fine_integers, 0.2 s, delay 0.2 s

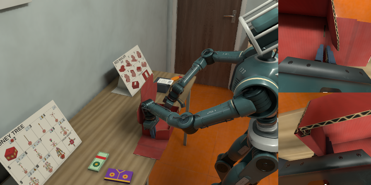R 553 -120 805, 41 2 -91, -4 100 0, 9. L 536 126 796, -15 0 -99, 10 99 -2, 10. Base. Camera 129 1234 1763, 35 -79 -49, -92 -39 -3
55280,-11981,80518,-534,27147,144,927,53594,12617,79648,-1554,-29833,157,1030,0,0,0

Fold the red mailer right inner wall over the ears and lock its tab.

55105,-12364,78227,-548,27077,68,0,53611,13105,84516,463,-31986,-12,6471,1,2,2
